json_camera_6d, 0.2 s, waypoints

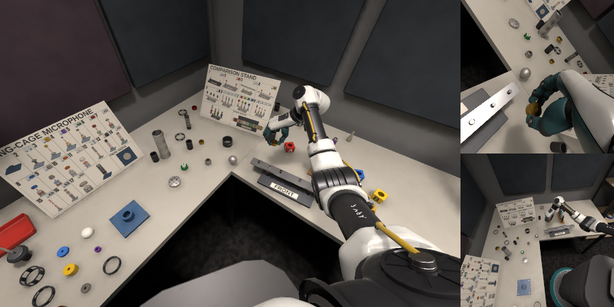R 183 -50 799, 0 66 75, -98 -16 14, 19, tips 15 28 125, 24 61 126, 7 64 126, -10 43 56, -22 41 51. Base. Head -18 48. Camera 736, 0 -66 -75
{"arm": {"position": [0.183, -0.050, 0.799], "rotation": [-0.214, 0.735, -0.643, -0.977, -0.159, 0.143], "gripper": 0.019, "thumb": [0.015, 0.028, 0.125], "index": [0.024, 0.061, 0.126], "middle": [0.007, 0.064, 0.126], "ring": [-0.010, 0.043, 0.056], "little": [-0.022, 0.041, 0.051]}, "base": [0.000, 0.000, 0.000], "head": [-0.315, 0.839]}

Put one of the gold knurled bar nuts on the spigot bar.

{"arm": {"position": [0.180, -0.027, 0.798], "rotation": [-0.028, 0.751, -0.660, -1.000, -0.021, 0.019], "gripper": 0.004, "thumb": [0.018, 0.043, 0.121], "index": [0.022, 0.052, 0.123], "middle": [0.006, 0.056, 0.123], "ring": [-0.010, 0.043, 0.056], "little": [-0.021, 0.041, 0.051]}, "base": [0.000, 0.000, -0.001], "head": [-0.314, 0.839]}
